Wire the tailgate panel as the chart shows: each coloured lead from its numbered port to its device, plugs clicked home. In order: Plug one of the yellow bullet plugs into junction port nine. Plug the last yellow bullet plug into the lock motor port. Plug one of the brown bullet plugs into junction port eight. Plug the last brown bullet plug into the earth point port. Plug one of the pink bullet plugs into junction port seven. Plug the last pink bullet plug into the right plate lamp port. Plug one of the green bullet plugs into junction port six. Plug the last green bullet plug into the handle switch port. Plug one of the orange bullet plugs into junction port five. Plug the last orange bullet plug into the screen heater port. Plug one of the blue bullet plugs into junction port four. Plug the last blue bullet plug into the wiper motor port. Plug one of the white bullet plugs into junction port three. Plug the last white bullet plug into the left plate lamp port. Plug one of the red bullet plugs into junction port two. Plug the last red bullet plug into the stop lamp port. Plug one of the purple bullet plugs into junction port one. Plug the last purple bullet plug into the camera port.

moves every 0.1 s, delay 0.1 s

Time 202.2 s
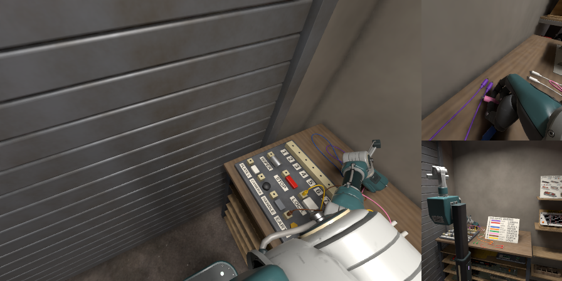C552 R673677337532588535574500433001t518535606i519556608m506545563r490542556l478542551e585622272 E475552

R481456485490477507500t502514492i503487492e511501461
R475461483488474507500t502516491i503485490
R472467482486474506500t502518489i502484489m500500501
R470473481486474505500i504483489
R468479479485474503500
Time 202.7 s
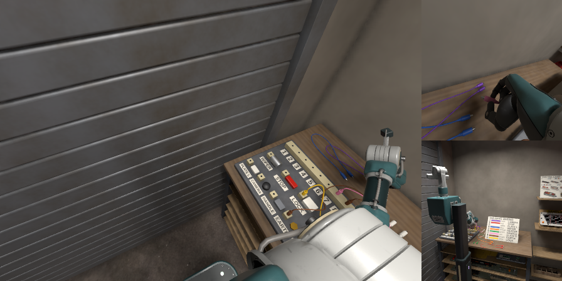C552 R662658329509597524595500468001t518535606i519556608m506546562r490543556l478542551e589623253 E475552

R465485477485474502500e508492463
R462490476485474501500e507491463
R460494476485474500500e505490463
R459496475484475499500e504489465
R458498475484476497500e504487467
